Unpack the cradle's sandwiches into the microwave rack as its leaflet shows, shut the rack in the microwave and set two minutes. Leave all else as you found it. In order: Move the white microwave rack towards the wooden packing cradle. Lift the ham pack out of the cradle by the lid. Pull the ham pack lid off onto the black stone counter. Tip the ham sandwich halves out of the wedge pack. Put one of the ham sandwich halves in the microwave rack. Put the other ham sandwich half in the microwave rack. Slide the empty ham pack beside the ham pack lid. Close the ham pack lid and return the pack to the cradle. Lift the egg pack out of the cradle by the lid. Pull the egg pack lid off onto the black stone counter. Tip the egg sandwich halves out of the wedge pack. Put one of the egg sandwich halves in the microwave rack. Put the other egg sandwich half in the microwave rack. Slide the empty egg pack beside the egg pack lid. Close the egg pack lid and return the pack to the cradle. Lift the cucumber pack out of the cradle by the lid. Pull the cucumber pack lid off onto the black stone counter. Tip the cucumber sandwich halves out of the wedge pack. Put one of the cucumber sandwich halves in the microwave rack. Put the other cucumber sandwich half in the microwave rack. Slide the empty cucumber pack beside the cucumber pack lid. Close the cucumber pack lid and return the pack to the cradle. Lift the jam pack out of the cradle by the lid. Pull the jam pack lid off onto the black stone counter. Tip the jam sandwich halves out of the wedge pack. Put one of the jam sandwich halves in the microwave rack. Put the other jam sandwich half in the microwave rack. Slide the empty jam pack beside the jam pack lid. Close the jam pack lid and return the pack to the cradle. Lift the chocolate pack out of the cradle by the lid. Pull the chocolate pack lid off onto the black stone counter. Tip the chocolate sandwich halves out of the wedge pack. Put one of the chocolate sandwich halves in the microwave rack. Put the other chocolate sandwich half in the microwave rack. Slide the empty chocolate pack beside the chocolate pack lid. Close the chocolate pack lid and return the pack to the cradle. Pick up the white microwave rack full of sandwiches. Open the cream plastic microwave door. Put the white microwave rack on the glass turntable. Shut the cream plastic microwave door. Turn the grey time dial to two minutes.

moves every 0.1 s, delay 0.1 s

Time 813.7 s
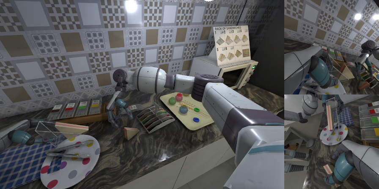C535 R476618360548565442413544477047t521512653i521604654m509554592e575569363 L402608332578555531537499407051t522479653i530407655m506407654e380629188 E466535

R511493500506518508500
R511495500506518508500
R511496499505518508500
R510497499505518508500
R510497499506518508500e544490481
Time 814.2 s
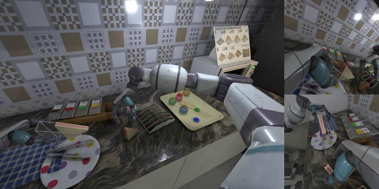C535 R479615360520576438406533510047t521512653i521604654m509554592e598566357 L402608332578555531537499407051t522479653i530407655m506407655e380629188 E466535

R510496499506518507500e543487480
R510497498506518507500
R510499498506518508500
R510504498506518508500
R510510498506518508500
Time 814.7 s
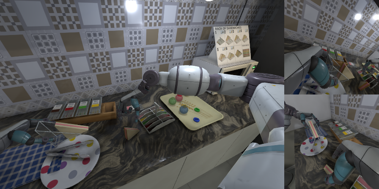C535 R483614360491583445411518542047t521512653i521604654m509554592e619560347 L402607332578555531537499407051t522479653i530407655m506407654e380629188 E466535

R510515498506518507500
R510516497507518507500
R509515497506516507500
R507511497504512506500
R504508498503508504500
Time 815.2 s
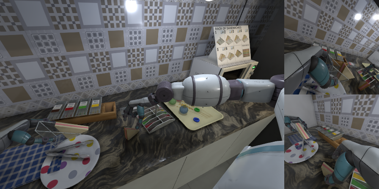C535 R487621360466586461427502568047t521512653i521604654m509554592e633556336 L402607332578555531537499407051t522479653i530407655m506407655e380629188 E466535

R502505499502505502500 Lt503461489
hold
hold
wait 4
R498505498500501500500t500504500i500496500
R497510495499502499500t500508500i500493500
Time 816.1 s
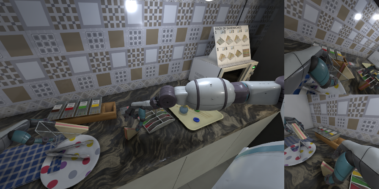C535 R487622359462586465431499572047t521512653i521604654m509554592e636556333 L402607332578555531537499407051t522479653i530407655m506407655e380629188 E466535

R495513493t500511500i500490500
R494512493500501500500t500511500i501489500
R494511493t500510500i501490500
R495509493t500501500i500498500
R496505496t500504499i500495499m500500497
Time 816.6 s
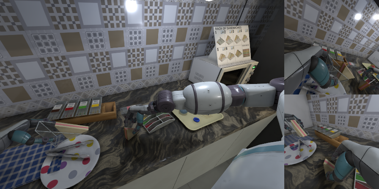C535 R485628356462586465432500574028t521525653i522591654m509554592e634558334 L402607332578555531537499407051t522479653i530407655m506407655e380629188 E466535

Rt500499500i500499500m500500501
R500500500t500503500i500498500
Rt500501500m499500502
Rt501505499i501495499m500500497
Rt500502500i500498500m499500500
Rt500503501i500497501m500500501
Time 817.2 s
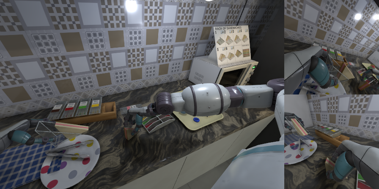C535 R484629355462586465432500574022t521528653i522587654m508554592e634559335 L402607332578555531537499407051t522479653i530407655m506407655e380629188 E466535

Rt500502501
Rt500503500i500496500
Rt500505500i501494500
Rt500505500i501494500
Ri501495500
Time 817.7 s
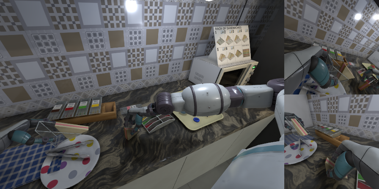C535 R484629355462586465432500574016t522532653i523582655m509554593e634559335 L402607332578555531537499407051t522479653i530407655m506407655e380629188 E466535

Rt500504500i501494500
Rt500504500i501494500
Rt500502499i500498499
Rt500505498i500495498m500500498
Rt500507498i500493498m500499496
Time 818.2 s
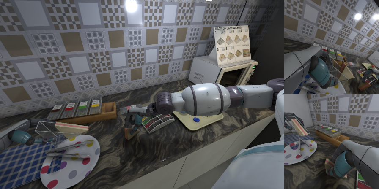C535 R484629356462586465432500574009t522536654i524577656m509554593e634559335 L402607332578555531537499407051t522479653i530407655m506407655e380629188 E466535

hold
Rt501507499i501493498m500500496
Rt501508499i501493498m500500496
Ri501493498m500500496
Rm500500496
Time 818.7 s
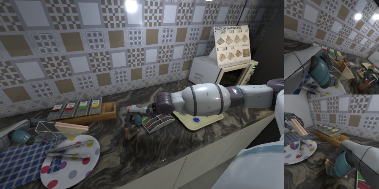C535 R484629355462586465432500574006t522538653i524575655m509554588e634559335 L402607332578555531537499407051t522479653i530407655m506407655e380629188 E466535

Lt502461489
R500499500m500500496
R502495502
R504489505m500500496
R508479509
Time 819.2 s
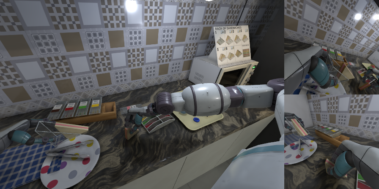C535 R484629356462586465432500574005t522539653i524575655m509554582e634559335 L402607332578555531537499407051t521479653i530407655m506407655e380629188 E466535

R511470513
R513464519499502500500m500502499
R514462526499504501500
R515462533498506503500
R515463538497508504500
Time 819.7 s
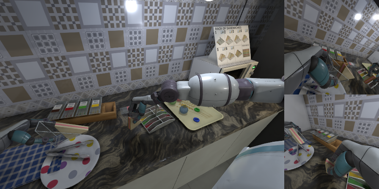C535 R490614364460585466435500576006t522539653i524575655m509556579e639553331 L402607332578555531537499407051t521479653i530407655m506407655e380629188 E466535

R515463540497509504500
R515463540498510503500 L502500501
R516463541498510503500 L510501503
R517464540497509504500 L520502507
R524471540497508505500 L534504512
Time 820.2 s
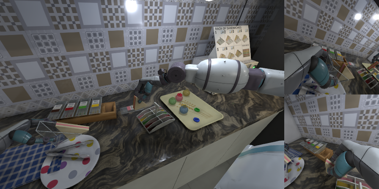C535 R497594384450581469447499585006t522539653i524575655m509556579e642548327 L404608332578555531537499407051t521479653i530407655m506407655e380630189 E466535

R532480540498507505500 L544505516
R541493537498504504500 L550506517
R547502533497502504500 L550505517
R550508530497501504500 L549506517
R547512528498500504500 L546505517
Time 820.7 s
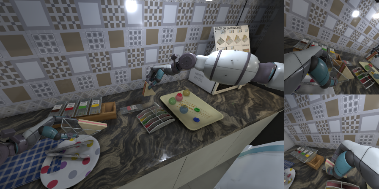C535 R514586403441575470455500589006t522539653i524575655m509556579e646544322 L425610339578555531537499407051t521479653i530407655m506407655e387636197 E466535

R534524520498500504500 L536504514
R519537511498500503500 L525503509
R505537503499500502500 L514502505
R497529498 L507500502
R495517497 L502500501
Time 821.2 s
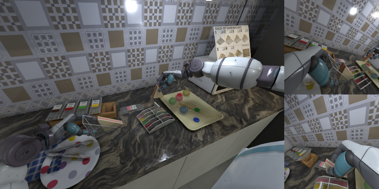C535 R529599411436570467455501589006t522539653i524575655m509556579e648544320 L442612345578555531537499407051t521479653i530407655m506407655e394641205 E466535

R497510497
R500503499500501500500
hold
hold
Lt504461489
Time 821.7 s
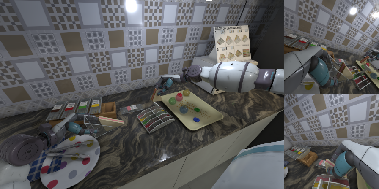C535 R528604411436570468456500590006t522539653i524575655m509556579e648545320 L443613346578555531537499407051t521479653i530407655m506407655e395641205 E466535

hold
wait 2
R500509500497499501500
R500520500495498501500
R500531500494498503500 L500500500
R502533501495499504500
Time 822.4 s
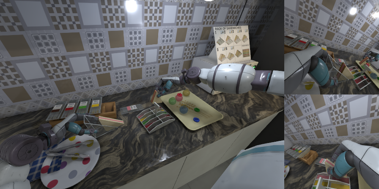C535 R528609411436568464454504589006t522539653i524575655m509556579e647546322 L443613346578555531537499407051t521479653i530407655m506407655e395641206 E466535

R502529500496500504500
R502521500
R500514500
R499511499501500499500
R498508498502500497500
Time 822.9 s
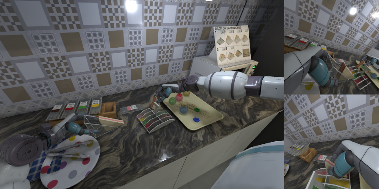C535 R528620411433563461454506588006t522539653i524575655m509556579e644550325 L442612346578555531537499407051t521479653i530407655m506407655e395641206 E466535

R497505498503500495500
R497503498503500494500
R497502499504500494500
R497502498504500495500
R497501498503500495500
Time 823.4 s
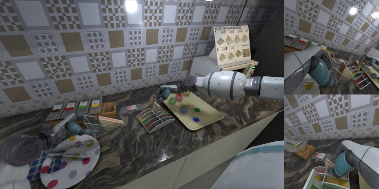C535 R527623410439570464454505589006t522539653i524575655m509556579e644550325 L443612346578555531537499407051t521479653i530407655m506407655e395641205 E466535

R498501498502500496500
R498501499502500497500
R499501499502500497500
hold
hold
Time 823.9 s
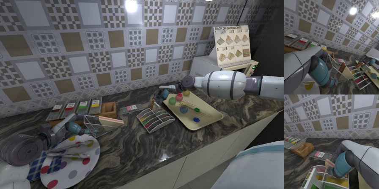C535 R526624409443575467454505589006t522539653i524575655m509556579e644550325 L443612346578555531537499407051t521479653i530407655m506407655e395641205 E466535

R500500500
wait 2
Rt500503499i500497499
Rt500499500i500499500
Ri500501500
hold
Rt500499500i500501500
Ri500501500
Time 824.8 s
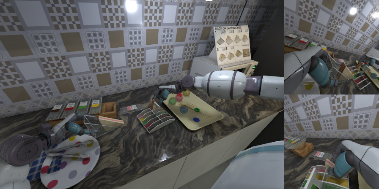C535 R526624409443576467454505589009t521537653i524577655m509556579e644550325 L443612346578555531537499407051t521479653i530407655m506407655e395641205 E466535

Rt500495500i499505500m500500501
Rt500491499i498510499m500501504
Rt500492500i499509500m500498508
Rt500496500m500496507
Rm500499507
